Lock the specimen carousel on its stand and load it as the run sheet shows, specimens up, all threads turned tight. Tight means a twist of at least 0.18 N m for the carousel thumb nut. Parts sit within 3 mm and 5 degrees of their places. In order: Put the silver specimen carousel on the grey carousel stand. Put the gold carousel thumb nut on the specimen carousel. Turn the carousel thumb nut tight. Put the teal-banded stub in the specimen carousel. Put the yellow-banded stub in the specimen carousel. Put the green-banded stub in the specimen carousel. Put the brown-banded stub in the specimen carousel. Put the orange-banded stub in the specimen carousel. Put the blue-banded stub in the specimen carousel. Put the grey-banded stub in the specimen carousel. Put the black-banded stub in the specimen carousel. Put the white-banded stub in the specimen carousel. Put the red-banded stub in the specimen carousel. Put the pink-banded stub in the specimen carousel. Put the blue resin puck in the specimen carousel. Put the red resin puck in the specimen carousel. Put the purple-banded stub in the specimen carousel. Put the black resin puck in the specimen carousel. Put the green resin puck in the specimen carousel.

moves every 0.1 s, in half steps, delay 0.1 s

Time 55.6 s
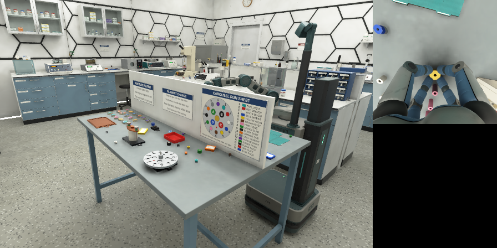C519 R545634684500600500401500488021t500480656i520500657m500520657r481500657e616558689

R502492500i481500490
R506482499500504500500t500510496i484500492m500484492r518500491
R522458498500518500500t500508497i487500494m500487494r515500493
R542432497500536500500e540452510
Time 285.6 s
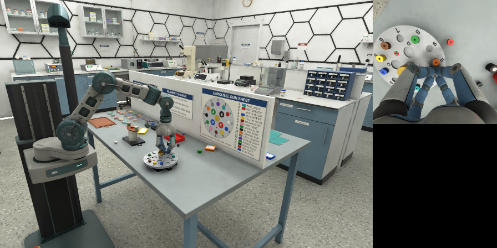C519 R476627510500600500572500569010t500486657i515500657m500515657r485500657e410537493

hold
hold
Rt500505498i492501497r508501497
Rt500502499i496500498m500495498r504500498
Rt500499500i501500500m500501500r499500500
Rt500498500i502500500m500502500r498500500
Rt500496500i504500500m500504500r496500500
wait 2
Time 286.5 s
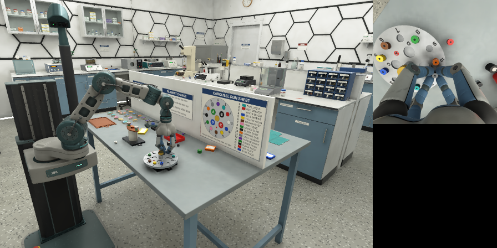C519 R476627510500600500572500569015t500484657i517500657m500518657r483500657e410537493

hold
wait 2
R498490500
R500478502
R506458513500494500500t500499500
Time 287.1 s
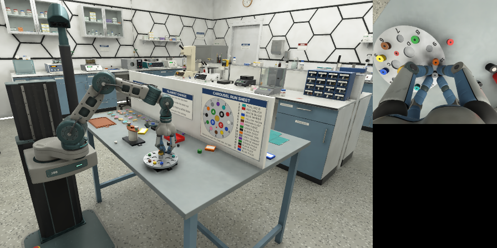C519 R476626510500600500572500569019t500482657i519500657m500520657r481500657e410536493

R513446528500488500500
R526458559500474500500t500499500
R539478587500460500500t500499500i501500500
R549494610500450500500
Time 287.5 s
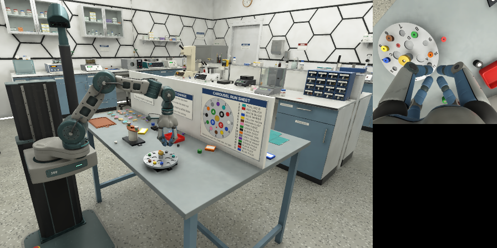C519 R479617517500600500565500576020t500481657i519500657m500520657r481500657e411537497

R552500617500446498500
R548508608500450498500
R541516590500458498500
R526514561500472500500
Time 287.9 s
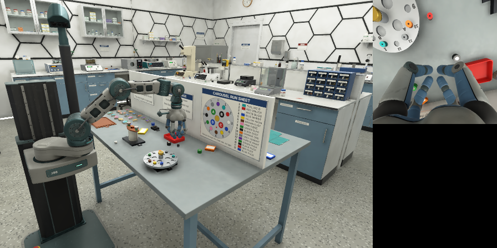C519 R489616540500600500533500594021t500480657i520500657m500520657r481500657e422549513

R513508532500486500500
R506502511500494498500
R502500502
hold
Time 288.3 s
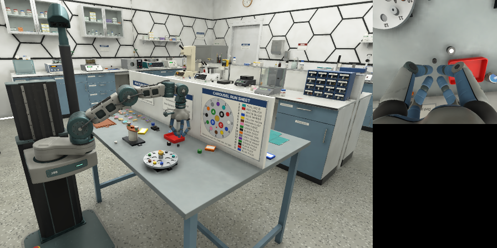C519 R493619548500600500519501598021t500480657i520500657m500520657r481500657e427557521

hold
hold
hold
R495504495
